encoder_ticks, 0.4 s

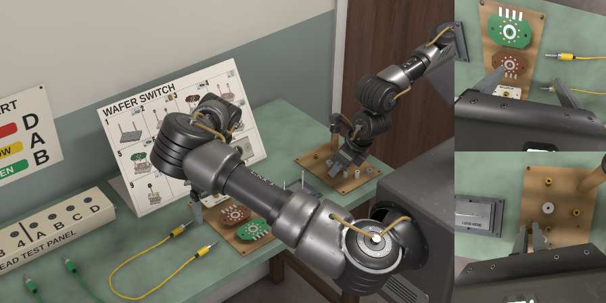R joints 96 26 -108 117 -65 -26 -21, 533 -133 33, 41 15 -90, 33 -94 0, 11. L joints 109 24 -121 91 -67 17 154, 571 227 75, 0 0 -100, 4 100 0, 100. Torso joints 668. Base. Camera -419 842 1120, 67 -44 -60, -58 -81 -6
3143,2342,820,3383,1311,1749,1806,11,3289,2325,677,3088,1286,2242,3795,100,668,0,0,2048

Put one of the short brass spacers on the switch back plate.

3219,2269,875,3361,1265,1850,1839,8,3288,2325,676,3086,1286,2242,3794,100,669,0,0,2048
